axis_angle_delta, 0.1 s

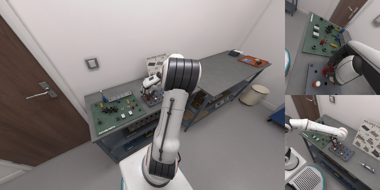R 506 -209 71, 0 1 -100, 44 90 0, 20, tips 21 43 177, 34 84 178, 9 85 177, -14 57 93, -30 56 84. Base. Head -28 45. Camera 14 116 658, 63 -34 -70, -47 -88 0

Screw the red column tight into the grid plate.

position: -0.1 0.0 0.0; rotation: -0.02 0.01 -1.00 23.5; gripper: 0.4; thumb: 0.1 1.2 -0.3; index: -0.1 -0.7 -0.2; middle: 0.0 -0.5 -0.1; ring: 0.0 0.0 -0.3; little: 0.1 0.1 -0.4
base: 0.0 0.0 0.0
head: 0.1 0.0
